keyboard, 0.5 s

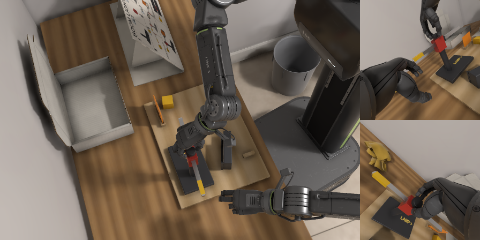R -49 1080 459, 1 100 1, -96 1 -29, 28, tips 12 19 104, 20 59 106, 5 60 104, -9 36 47, -18 35 43. L 69 1140 341, -30 92 24, 95 31 1, 52, tips 13 -7 104, 20 -71 105, 5 -72 105, -9 -34 55, -18 -33 50. Base. Camera 1289, -6 89 46, 100 7 0

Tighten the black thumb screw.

R> d1 w1 q59 z3 index 0 2 0 middle 0 0 1 ring 1 -3 5 little 0 -3 4 L> x1
